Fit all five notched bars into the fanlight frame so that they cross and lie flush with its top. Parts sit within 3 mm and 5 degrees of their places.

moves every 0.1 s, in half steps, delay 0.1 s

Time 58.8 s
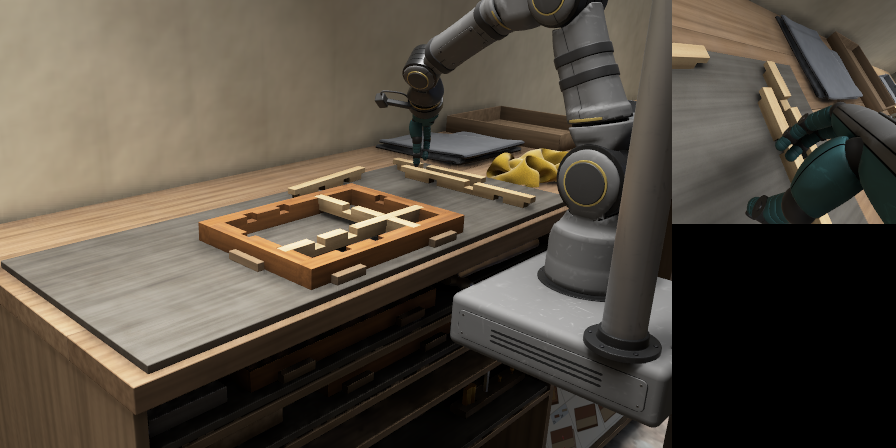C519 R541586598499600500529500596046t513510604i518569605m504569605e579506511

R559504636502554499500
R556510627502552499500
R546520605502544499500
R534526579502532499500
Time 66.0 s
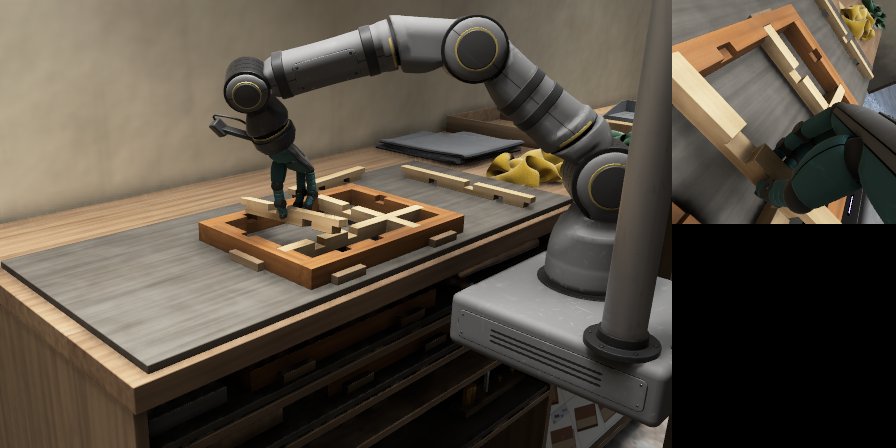C519 R482589513496599485569513571015t514524605i518552605m504552605e544524498

R499506504
R498504507501500502500
R499508504504500505500
R503512501508500510500
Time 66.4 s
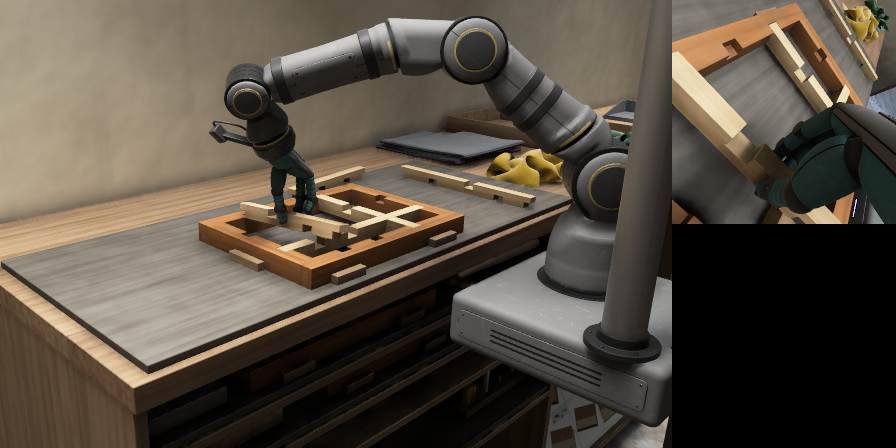C519 R481591513496599485568514572015t514524605i518552605m504552605e544525498

R504516499510500511500
R504518499508500510500
hold
hold
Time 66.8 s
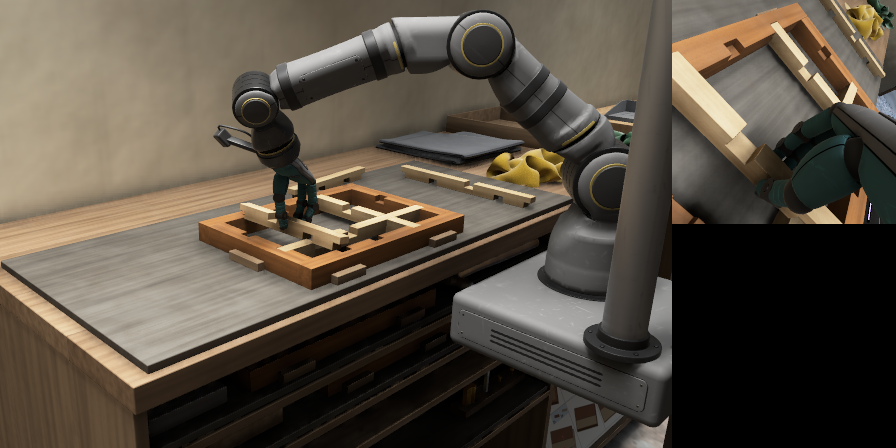C519 R482594513491599490567514573015t514524605i518552605m504552605e546523496

hold
hold
R501504502
R500508500502498499500
R503508501
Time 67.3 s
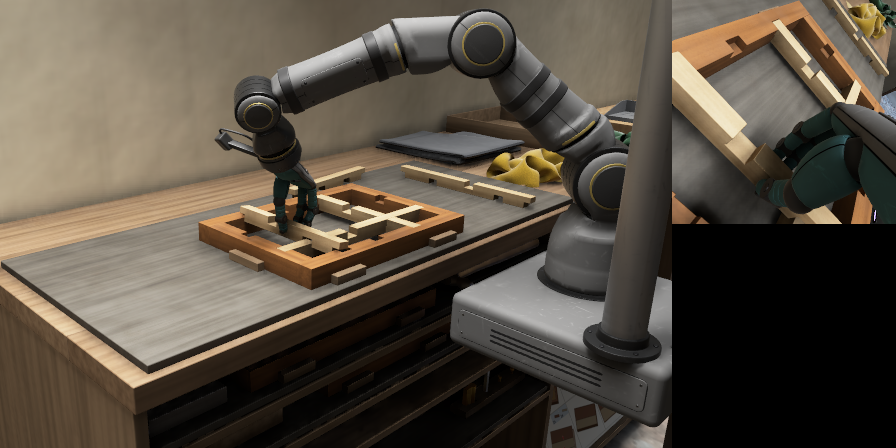C519 R482595513490599490567514573015t514524605i518552605m504552605e546523496

R504504505
R507504508
R510504509e504498511
R508504510
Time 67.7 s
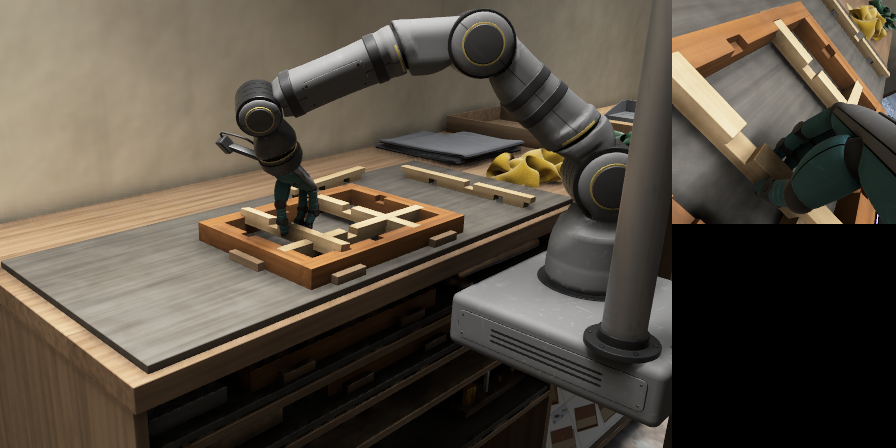C519 R482596514490599491566513574015t514524605i518552605m504552605e546523496

R507504508503500497500
R501506504511500490500
R499508498517502483500
R497512499515502484500
